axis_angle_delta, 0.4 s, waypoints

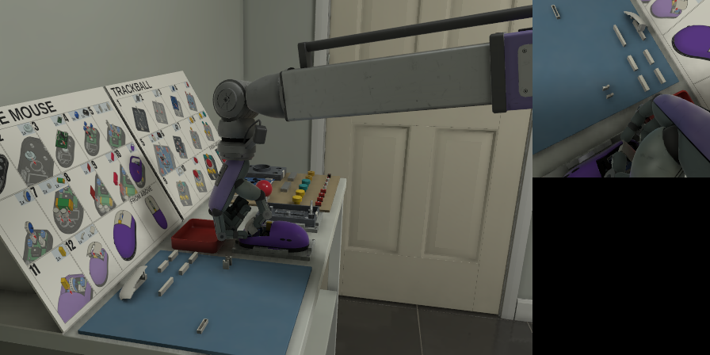R 745 57 33, -48 -29 -83, 55 63 -54, 0, tips 18 33 103, 19 63 104, 7 32 73, -8 29 67, -17 31 59. Base. Camera 338 726 371, 48 -83 -29, -87 -50 1

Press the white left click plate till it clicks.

position: 0.0 0.0 0.5; thumb: 0.0 0.1 -0.1; index: 0.1 -0.3 -0.1; middle: 0.0 0.1 0.4; ring: -0.1 0.0 0.2; little: 0.0 0.0 0.4
base: 0.0 0.0 0.0
